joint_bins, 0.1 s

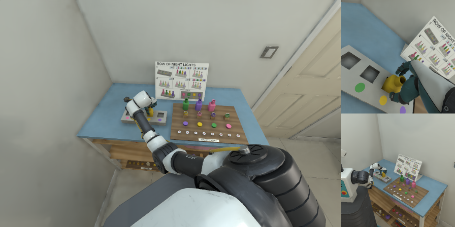R joints 32 -11 72 -33 -75 39, 602 -202 88, 0 0 -100, 81 -58 0, 53, tips 15 13 124, 24 81 125, 6 81 125, -10 42 64, -21 39 58. Torso joints 440. Base. Head -32 49. Camera 60 -43 680, 56 -34 -76, -52 -85 0

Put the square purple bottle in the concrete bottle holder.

127 134 138 135 121 122 142 128 128 128 128 128 128 128 128 128 128 128 128 128 128 128 128 128 128 128 128 128
